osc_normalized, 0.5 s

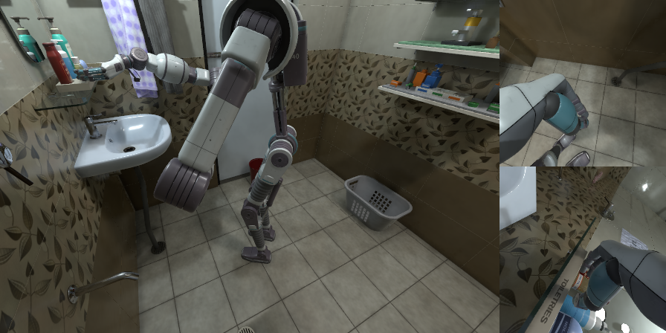R 826 141 1211, 86 51 -2, -51 86 -5, 55, tips 21 21 153, 30 96 154, 6 95 155. L 341 168 640, 10 -54 -83, -23 -83 51, 0, tips 20 -45 152, 27 -61 154, 9 -55 85. Base. Camera -145 913 1417, 20 -78 -59, -97 -25 1

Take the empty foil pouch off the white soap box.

[-0.222, -0.128, 0.044, 0.000, 0.000, 0.000, 0.07, 0.000, 0.000, 0.000, 0.000, 0.000, 0.000, 0.000, 0.000, 0.000, 0.000, 0.000, 0.000, 0.000, 0.000, 0.000, 1.00, 0.000, 0.000, 0.000, 0.004, -0.007, 0.001, 0.000, 0.000, 0.000, 0.000, 0.000, 0.000]
